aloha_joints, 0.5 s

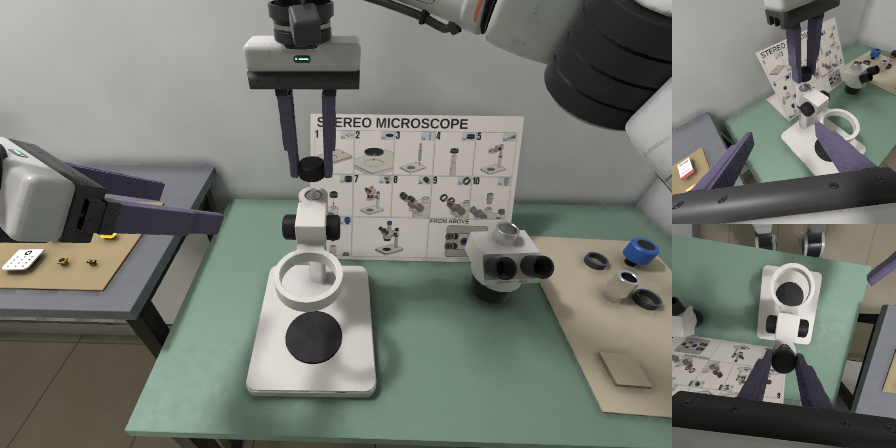R joints 110 5 -96 49 -73 100 -123, 563 -53 995, 0 -1 -100, 21 98 -1, 38. L joints 75 60 -56 127 -101 65 22, 487 116 1005, 54 -54 -64, -70 -71 0, 103. Torso joints 269. Base. Camera 153 -14 1245, 74 -13 -66, -18 -98 0
[1.310, 1.048, -0.972, 2.218, -1.761, 1.128, 0.386, 0.80, 1.915, 0.082, -1.668, 0.860, -1.268, 1.751, -2.148, 0.30, 0.269, 0.000, 0.000, 0.000]

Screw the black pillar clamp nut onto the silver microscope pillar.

[1.309, 1.047, -0.972, 2.218, -1.761, 1.127, 0.385, 0.80, 1.896, 0.089, -1.670, 0.878, -1.275, 1.731, -2.156, 0.22, 0.269, 0.000, 0.000, 0.000]
